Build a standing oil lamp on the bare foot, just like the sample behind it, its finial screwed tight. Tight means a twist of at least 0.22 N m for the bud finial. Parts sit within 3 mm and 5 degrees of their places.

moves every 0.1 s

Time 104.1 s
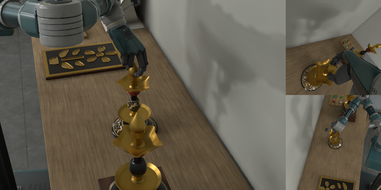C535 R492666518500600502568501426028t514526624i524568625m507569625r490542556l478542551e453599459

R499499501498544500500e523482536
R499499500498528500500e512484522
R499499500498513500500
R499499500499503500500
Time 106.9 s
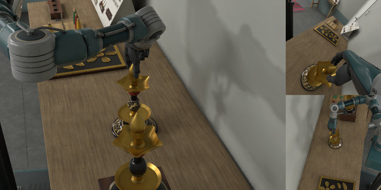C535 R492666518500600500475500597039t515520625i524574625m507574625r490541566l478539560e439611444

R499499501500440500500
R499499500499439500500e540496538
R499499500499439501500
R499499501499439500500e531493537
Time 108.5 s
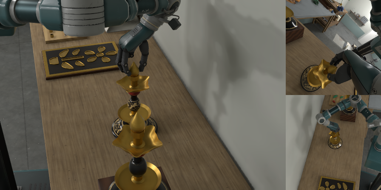C535 R492666518500600500408500460028t515525626i524567626m507568627r490541566l478539560e463600473

R499500501500514500500t500506498i499502499m499498498r500500499l501500499e498499497
R499500501500524500500t501511497i499500499m499496497r500500497l501500497
R498500501500538499500t502509498m499496499
R498501500500550499500i500497499m500495498r499500497e485504476
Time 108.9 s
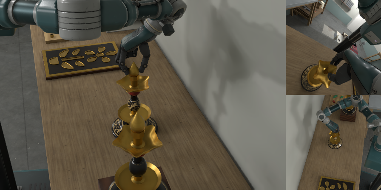C535 R492666518500600500400500491028t515526624i524569625m506569625r491541563l479539557e461601469

R498501500500557499500r499500497l500500498
R498500501500560499500t502509498i499496500m500495499l500500498
R498500501500560499500t502511498i499496500m500494499r500500497l501501498e467503462
R497501501500560500500t502512497r500501497l501501498
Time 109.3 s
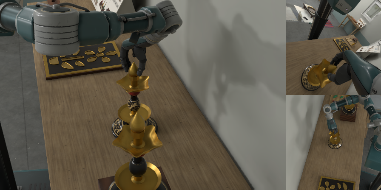C535 R492666518500600499434501575028t515526624i524569625m506569625r490541560l479540555e451602455

R497501501500560499500i499495499l500501498e458501463
R498501501500561499500r500501497l500500498
R498501502501556499500l500500498e459500472
R498501502501549499500
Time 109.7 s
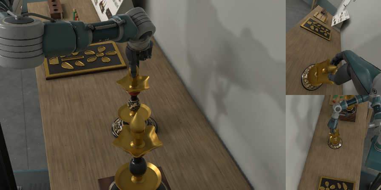C535 R492666518499600500510500599028t515526624i523568625m506568625r490542557l479541552e434602442

R498500502500544499500
R498500502500541499500i500496499r500501499l500501499
R498500502500539499500
R498500503499537499500e491504495
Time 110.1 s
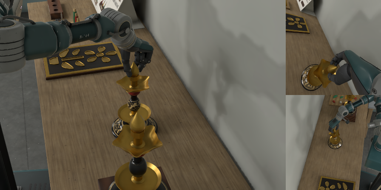C535 R492666518499600501563500578028t514526624i524568625m506568625r490542556l478542551e426602438

R498500503499537499500e495512495
R498500503499539499500e502516498
R499500502499541499500
R499500502499544499500
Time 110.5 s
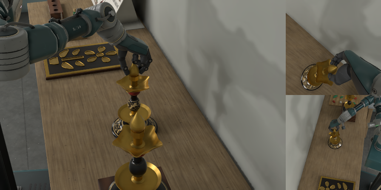C535 R492666518499600501592501539027t514526624i524568625m506568625r490542556l478542551e427606438

R499499502499548499500e531491519
R499499502499553499500
R500499502498557499500
R500499501498559499500e550491544
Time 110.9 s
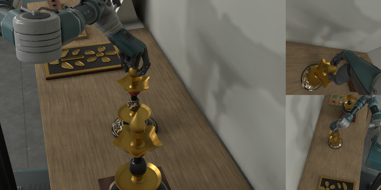C535 R491666518499600502594501467028t514526624i524568625m507569626r490542556l478542551e443603448

R500499501498560499500
R500498501498557499500t505511498i499496499m499493498r500501500e537487545
R500498501498549500500e526477539
R500497500498536500500e515474530
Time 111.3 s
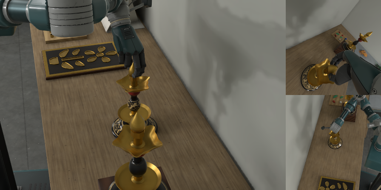C535 R492667518500600501538501407027t513526624i524568625m506568626r490543556l478542551e458597465

R499497500498519500500t508511498
hold
R499498500
hold
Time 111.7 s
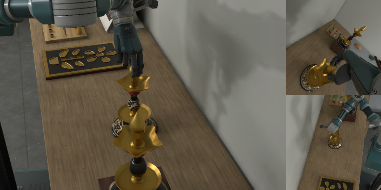C535 R491666518500600500528500404028t515525624i524568625m506567626r490543556l478542551e459593469

R500498501500499500500t503508499i499498500m500497499
R500498501500496500500t500501500i500499500m500499500
R499498500500490499500t500499500i500501500m500501500
R499498500500479499500t500499500i500502500m500502500
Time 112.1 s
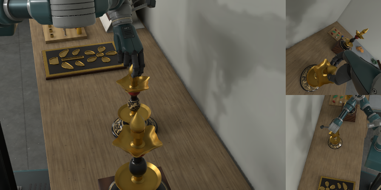C535 R492666518500600501538500407031t514523625i524569625m506568626r490543556l478542551e458593468

R499499501500470500500t500499500i500503500m500503500e486496482
R498500501500465501500t500498500i500503500m500503500
R498500501500464500500t500496500i500504500m500505500r500498502l500499502
R498500501500463500500r500497504l500499503
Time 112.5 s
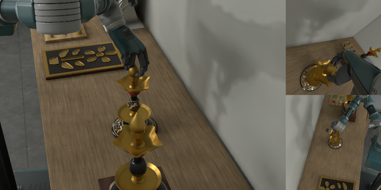C535 R492666518500600500573501432036t514521625i524572625m506572626r490543556l478541551e452593459

R498499501500463500500r500498507l501497504e472505471
R498500501500464500500t501500499m501501499l501499505
R499499502500469500500r500500503
R499500501500482500500r500500502l500500503
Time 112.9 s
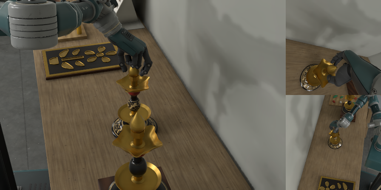C535 R492666518500600500598500479040t515520624i524574625m506575625r490540563l479540557e441595448

Rr500500502
Rl500500502
Rr500500502
Rt500503500i500496500m500496500
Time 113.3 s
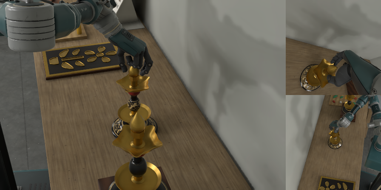C535 R492666518500600500598500480040t515520624i524574625m507575625r490540566l478539559e440596447

Rt500504500i500495500
R499499501i500495500m500496500
R499499501500501500500t500503500i500495500m500496500
Rt500503500i500495500m500496500
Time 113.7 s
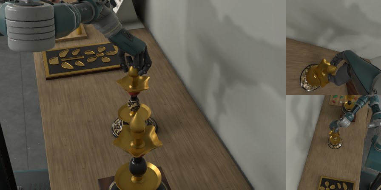C535 R492666518500600500598500480031t515523624i524569625m507570625r490540566l478539559e440596447

Ri500500499m500496500
Rt500501500i500498500m500499500
R499500501t501514497i499491498m499494498r500500498l500500499
R499501501500501500500t502523493i498486497m499489496r500500497l501500497
R499501501500503500500
R499501501500507499500t502525493i498486496m500488496r500500497
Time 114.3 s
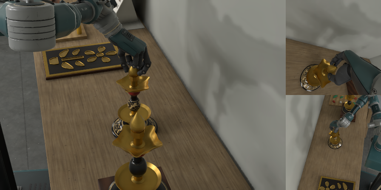C535 R492666518500600500597500478026t515526624i524567625m506567625r490540563l479539557e440596448

R499501501500514499500t503527491i498484495m500487495r500500497l500500498
R499501501500522500500t504531489i498483494m500485494l500500498e517493516
R499502500499528500500t506532488i497483494r500500497l500500498
R499501500499531500500t508532488m499484493l501501498
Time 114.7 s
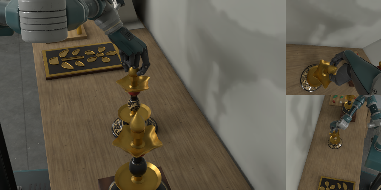C535 R492666518500600500588500452025t510526624i525565625m507567625r491540560l479540555e447594454

R498501499499531500500t511532488r500500497l500501498
R498501499500528500500e517497520
R498501499500523500500t514532488i497485495r499501498l500501498
R498501499499517500500
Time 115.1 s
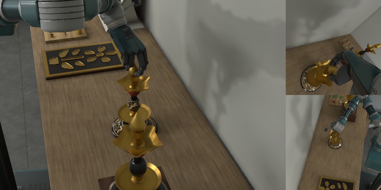C535 R492666518500600501564500423024t508527623i524564625m507567625r490540558l479541552e454593462

hold
Rt515532487r500501499l500501499
R498501500500502500500
Rt516532487i496484495r500502499
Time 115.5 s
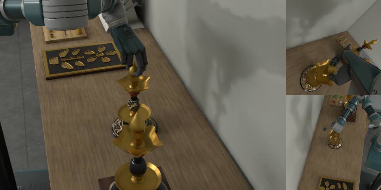C535 R492666518500600500559500419024t509527623i525564625m507567625r490541557l478542551e455593463

hold
Rt511520494i498490497m499490496r500501500
Rt501504499i500498499m500498499r500499500
R498501499t499499500i500501500m500501500
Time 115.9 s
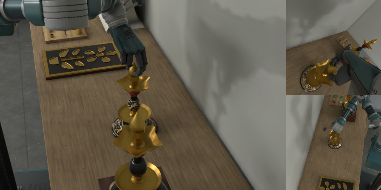C535 R492666518501600500559500419025t510526623i525565625m506567625r490543556l478542551e455593464

R498500500t500499500i500502500m500502500r500499500
R498495500t501499500i500502500m500502500
R499487501t500499500i500502500m500503500
R498476501t502493500i499507500m500507500r500499502l500498502
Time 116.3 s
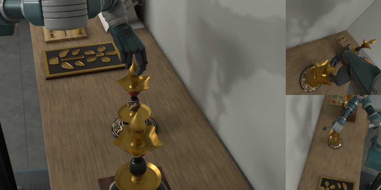C535 R492664518500600500558500418030t509524623i525568625m507570625r490542556l478542551e455592463

R496464503t504489500i499512500m500512500r500499506l500499503
R491458508t504489501i499512500l501498506e492479501
R481460516t503494501e492466510
R471466523t502498501r500500502l500500503e492456520
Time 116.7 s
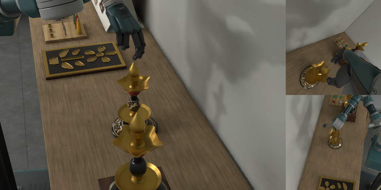C535 R489651520500600500558500418052t513513624i524580625m507581625r490541562l479540555e452583464

R466470527r500500502l500500502e490454525
R466473527t501500500r500500502l500500502e489457526
R467475526r500500502l501499502e487462525
R471477523r500500502e485466523
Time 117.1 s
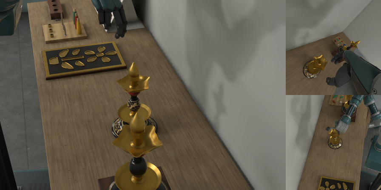C535 R474637531501600500558499418054t514512625i524581625m507582625r490541564l479540559e447564475

R478483517e488476517
R486489511
hold
R498499502
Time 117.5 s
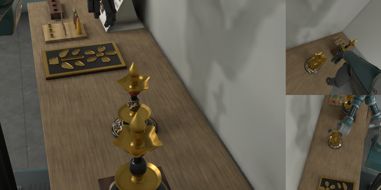C535 R468632536500600500558500419055t514512625i524581625m507582625r490540566l479539559e444557480

hold
R498499502
hold
hold
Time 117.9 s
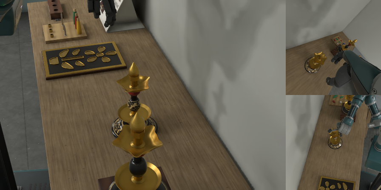C535 R468632536500600500558500419055t514512625i524581625m507582625r490540566l479539559e444557480

hold
hold
hold
hold
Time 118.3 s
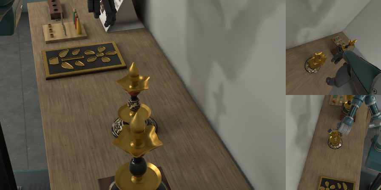C535 R468632536500600500558500419055t514512625i524581625m507582625r490540566l479539559e444557480

hold
hold
hold
hold
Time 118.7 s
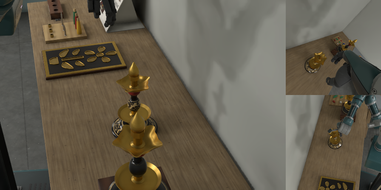C535 R468632536500600500558500419055t514512625i524581625m507582625r490540566l479539559e444557480

done
